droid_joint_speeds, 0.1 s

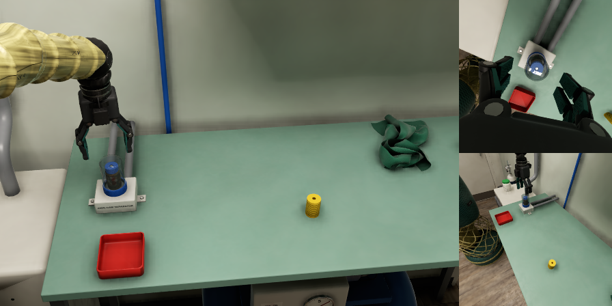R joints 158 -3 22 97 -6 -62 158, 697 1 1075, 0 0 -100, 73 -68 0, 87. Torso joints 483. Camera -5 -762 1824, 68 41 -61, 52 -86 0

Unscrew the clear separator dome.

[-0.12, -0.04, 0.00, 0.12, -0.08, 0.20, 0.02, 0.23, 0.002]
